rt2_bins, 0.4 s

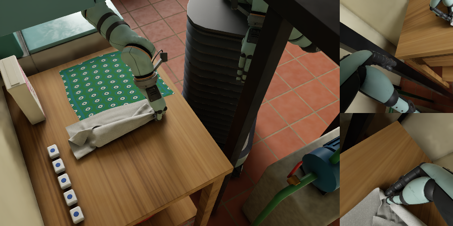R 420 -158 25, -9 -8 -99, 72 68 -12, 0, tips 11 34 106, 20 42 106, 3 43 106. L 276 51 144, 0 0 -100, -100 0 0, 81, tips 13 10 103, 18 -89 104, 3 -89 105. Camera 904 21 783, -54 -16 -83, -28 96 0

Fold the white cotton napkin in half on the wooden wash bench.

0 136 136 123 104 154 123 254 128 128 128 128 128 128 128 128 128 128 128 128 128 128 128 0 128 128 128 128 128 128 128 128 128
